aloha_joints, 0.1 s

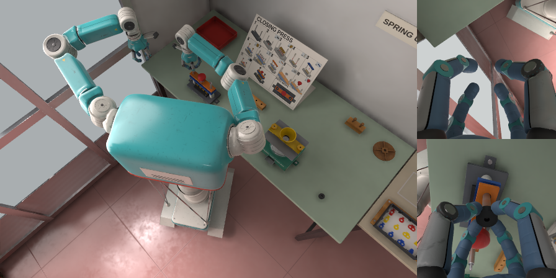R joints 80 -1 -48 56 59 -105 129, 485 60 150, 0 -3 -100, 42 -91 3, 19, tips 0 -16 123, 17 0 123, 0 16 123, -16 0 123. L joints 88 72 -66 113 -75 95 -49, 416 268 274, 0 0 -100, -34 -94 0, 32, tips 0 23 123, 23 0 123, 0 -22 123, -23 0 123. Torso joints 414. Base. Camera -342 -263 1258, 37 13 -92, 21 -98 -6
[1.536, 1.262, -1.159, 1.978, -1.315, 1.653, -0.847, 0.25, 0.000, 0.023, 0.123, 0.023, 0.000, 0.123, 0.000, -0.022, 0.123, -0.023, 0.000, 0.123, 1.401, -0.010, -0.846, 0.983, 1.038, -1.826, 2.245, 0.15, 0.000, -0.016, 0.123, 0.017, 0.000, 0.123, 0.000, 0.016, 0.123, -0.016, 0.000, 0.123, 0.414, 0.000, 0.000, 0.000]

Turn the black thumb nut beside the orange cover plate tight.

[1.536, 1.263, -1.159, 1.978, -1.315, 1.652, -0.846, 0.25, 0.000, 0.023, 0.124, 0.023, 0.000, 0.123, 0.000, -0.022, 0.123, -0.022, 0.000, 0.123, 1.380, -0.039, -0.777, 0.963, 0.974, -1.861, 2.676, 0.03, 0.000, -0.006, 0.118, 0.002, 0.000, 0.116, 0.001, 0.003, 0.117, -0.004, 0.000, 0.117, 0.414, 0.000, 0.000, 0.000]
